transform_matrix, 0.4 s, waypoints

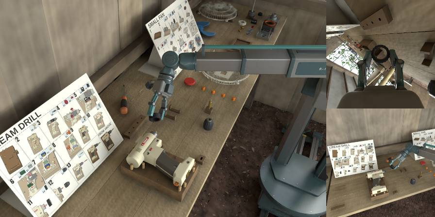R 539 -681 67, 76 13 -63, -61 47 -64, 47. Base. Camera 1345 -275 920, -67 -31 -67, -46 89 5
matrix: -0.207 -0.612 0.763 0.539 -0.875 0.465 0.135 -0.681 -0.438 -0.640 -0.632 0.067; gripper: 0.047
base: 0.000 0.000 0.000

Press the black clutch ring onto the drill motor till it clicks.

matrix: -0.443 -0.296 0.846 0.564 -0.353 0.925 0.139 -0.656 -0.824 -0.237 -0.514 0.072; gripper: 0.037
